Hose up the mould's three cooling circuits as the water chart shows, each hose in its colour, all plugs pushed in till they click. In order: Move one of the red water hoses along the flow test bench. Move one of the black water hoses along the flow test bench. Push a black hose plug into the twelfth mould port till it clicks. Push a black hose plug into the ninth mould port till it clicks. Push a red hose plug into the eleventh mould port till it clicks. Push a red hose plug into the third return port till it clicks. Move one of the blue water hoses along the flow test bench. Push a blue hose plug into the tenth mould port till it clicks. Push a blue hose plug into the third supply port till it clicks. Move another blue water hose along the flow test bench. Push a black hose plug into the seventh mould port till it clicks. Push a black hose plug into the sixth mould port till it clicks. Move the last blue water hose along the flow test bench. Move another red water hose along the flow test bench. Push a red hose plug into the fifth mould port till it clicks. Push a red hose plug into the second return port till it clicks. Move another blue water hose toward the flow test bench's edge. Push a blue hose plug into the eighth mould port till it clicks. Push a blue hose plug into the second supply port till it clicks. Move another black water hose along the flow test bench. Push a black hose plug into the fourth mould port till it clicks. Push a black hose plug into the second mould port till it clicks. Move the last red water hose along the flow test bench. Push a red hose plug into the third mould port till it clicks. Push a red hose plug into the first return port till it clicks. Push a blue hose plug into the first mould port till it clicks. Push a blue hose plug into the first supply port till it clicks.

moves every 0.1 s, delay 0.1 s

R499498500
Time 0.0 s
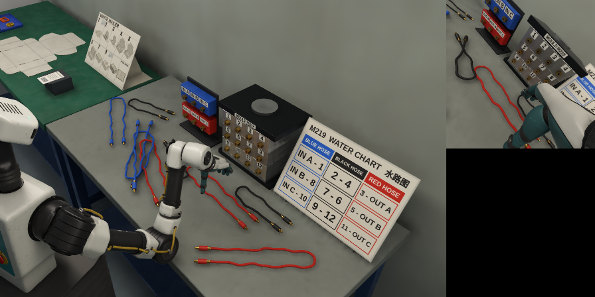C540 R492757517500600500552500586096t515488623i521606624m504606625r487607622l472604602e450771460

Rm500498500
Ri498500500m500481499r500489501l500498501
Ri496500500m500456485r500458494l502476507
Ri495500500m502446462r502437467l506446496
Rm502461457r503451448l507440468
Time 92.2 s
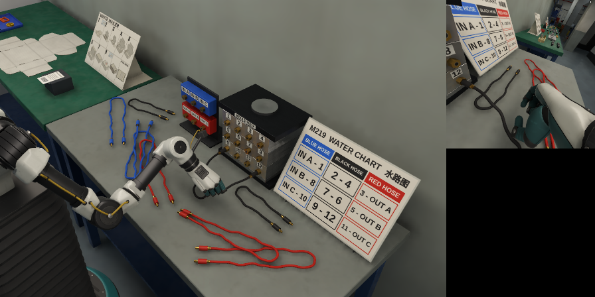C540 R495769514525594525570500428010t517529606i517565608m506543574r490540566l478539560e407751466

R488503451496498504500
R490506458497499503500
R492508467498499502500
R495510480
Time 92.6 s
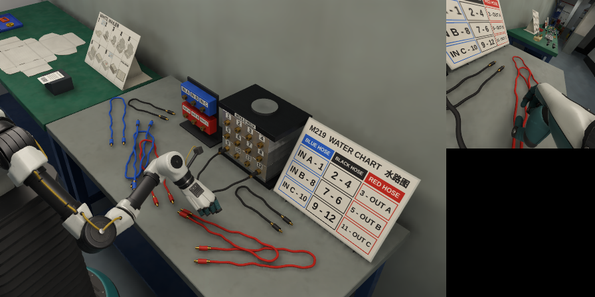C540 R490772495521596521571500430010t517529606i517565608m506543574r490540566l478539560e411734438

R498511489499500501500
R500509496
R500505498
hold
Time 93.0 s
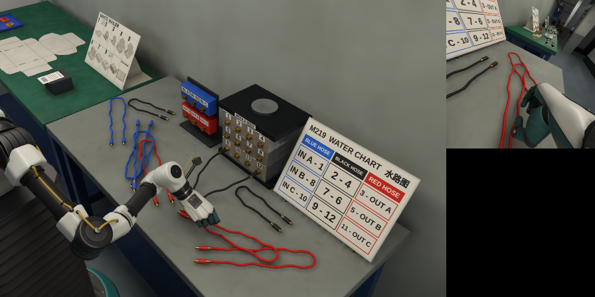C540 R489777490520596520572500430010t517529606i517565608m506543574r490540566l478539560e410731435

hold
hold
hold
hold
R500499502
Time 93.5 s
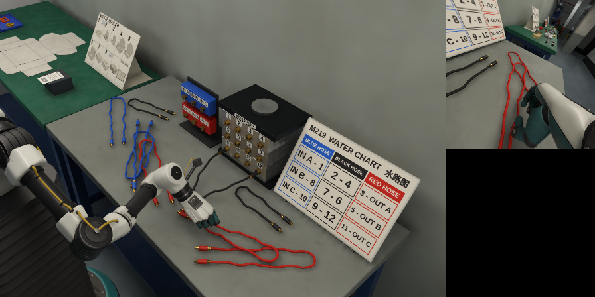C540 R489777490520596520572500430010t517529606i517565608m506543574r490540566l478539560e410731435

hold
hold
hold
R502506504t500504500i500495500
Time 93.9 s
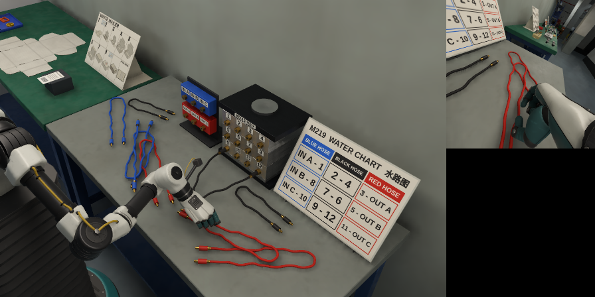C540 R490777490519596520572500430010t517529606i517565608m506543574r490540566l478539560e410732435

R505515508
R505521509t500504500i500495500
R504522507i500496500
R504520507t500502500
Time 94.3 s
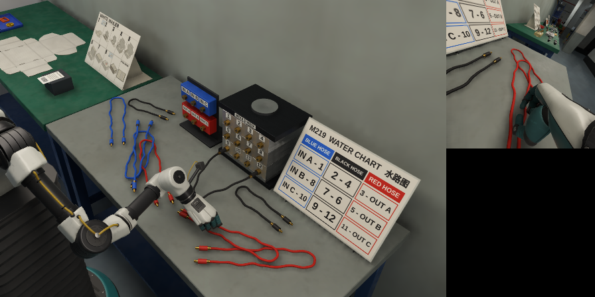C540 R492785493519596520572500430003t517534607i518559608m506543574r490540566l478539560e405744445

R504517508t500502500
R507509514t500499499i500498499
R510502518t501501499i501495498m500500499r500501498l501501498
R511499520t501500500i501497499m500501500r500501500l501500500
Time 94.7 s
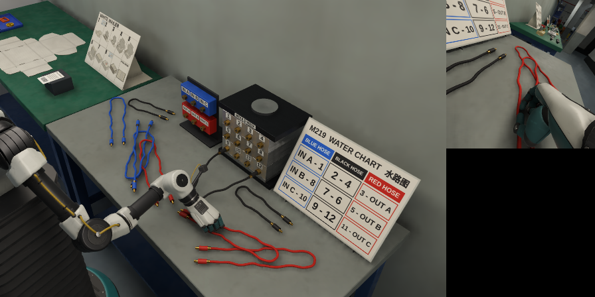C540 R495789498520596520572500430000t517535605i518557608m506543574r490540566l479539559e404751456

R510494518t501503500i501496498m500500498r500500498l500500498
R506485511t501505499i501495498m500500497r500500497l500500497
R501476504t500500501i499503501m500500501r500500501l500500501
R498472500l500500502
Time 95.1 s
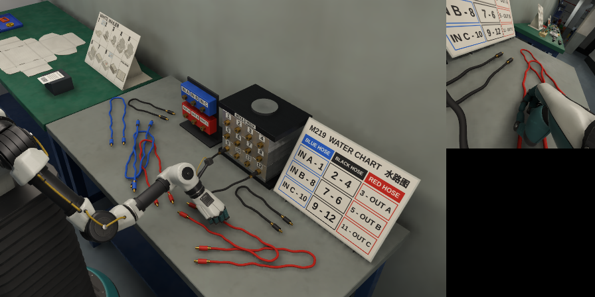C540 R498785503519596520572500430000t518539605i519553606m506544572r490540563l479539557e406751462

R498473499r500500502
R499483500m500500501r500500501
hold
R499498500
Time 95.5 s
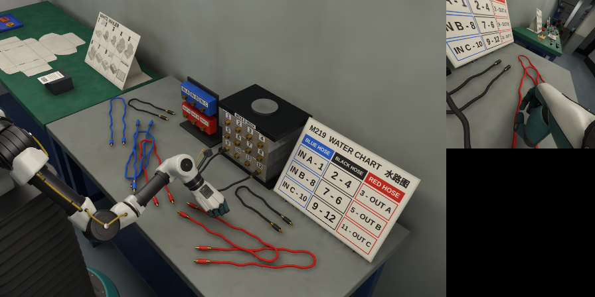C540 R498778503520596520572500430000t518536606i518558608m506544574r490540566l478539559e408749461

hold
R499496500t500494500i499506500
R502487502500498500500t500493501i499507500
R507477504500496500500
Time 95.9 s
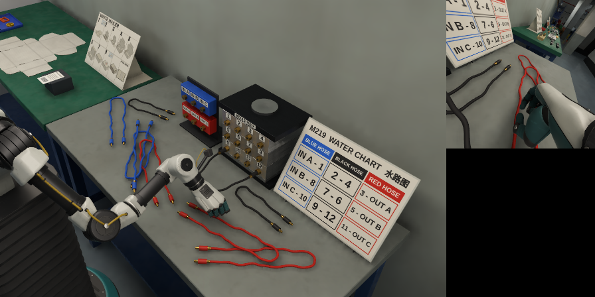C540 R498776503519596520572500431006t518532606i518562608m506544574r490540566l478539559e409748460

R512477506501491499500
R515484507501485499500t500499500
R516490508501482499500
R516493508501482499500
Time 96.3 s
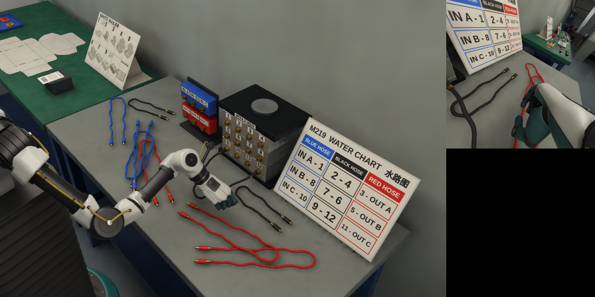C540 R505770506516596524584500446010t518529607i518565608m506544574r490540566l478539559e414743459

R515496507501482499500
R515498507501481499500
R513498507501481499500
R510498508501481500500
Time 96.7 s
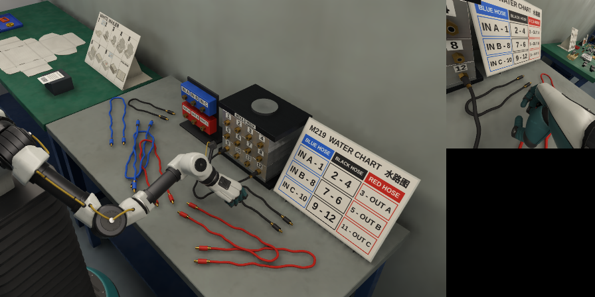C540 R511769509509595529595500470010t518529607i518565608m506544574r490540566l478539559e416739457

R505498507502482500500
R500498506502482499500
R493499504501482499500
R489498503501482500500
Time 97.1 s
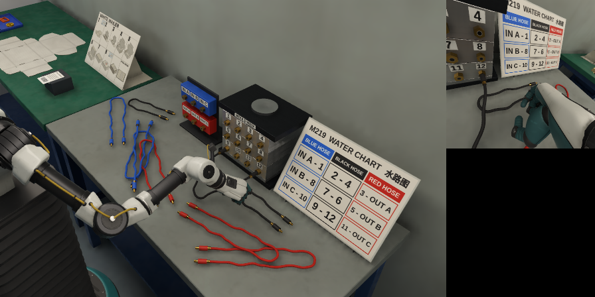C540 R512769512501595532600500497010t518529607i518565608m506544574r490540566l478539559e418735453

R486498501501482500500
R485498501501481500500
R483498500502481500500
R483498500502482501500
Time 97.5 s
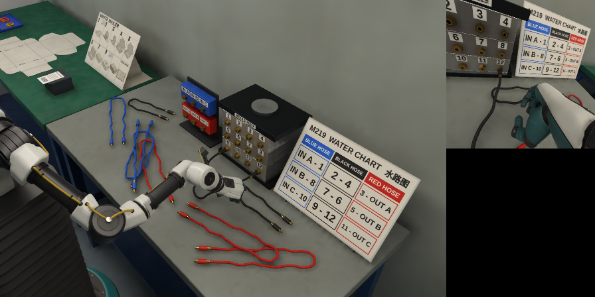C540 R506769512493594532597500524010t518529607i518565608m506544574r490540566l478539559e419727444

R483498499501482501500
R483499499501482501500
R483499499501482501500
R483499500501481501500
